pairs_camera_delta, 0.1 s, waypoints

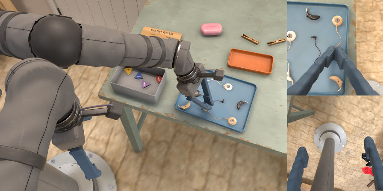R -125 110 592, 10 48 87, 24 84 -49, 124. L 215 30 876, 50 57 65, -50 81 -32, 0. Camera 858, -10 -48 -87

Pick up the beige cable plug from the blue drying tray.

R: position x=+0 y=+0 z=+0 | L: position x=+5 y=+13 z=+23 rotation rx=+3.6 ry=-13.9 rz=+3.5 grip=+11
